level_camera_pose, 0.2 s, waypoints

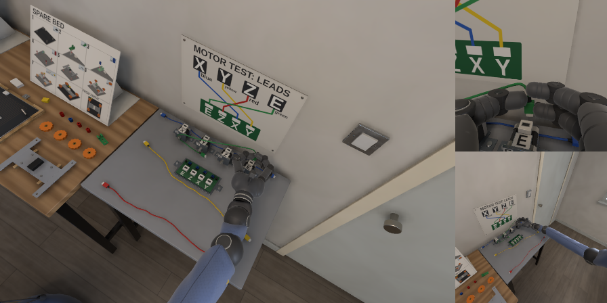R 215 732 464, 32 12 94, 95 4 -32, 2, tips 0 -17 159, 15 2 159, -15 14 161. Base. Camera 838, 12 83 54, 99 -15 0
R554683366532512594595504468002t500500500i500500500m500500500 B500500500

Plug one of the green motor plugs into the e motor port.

R554684366533512593594504466000t500506497i500499499m500494498
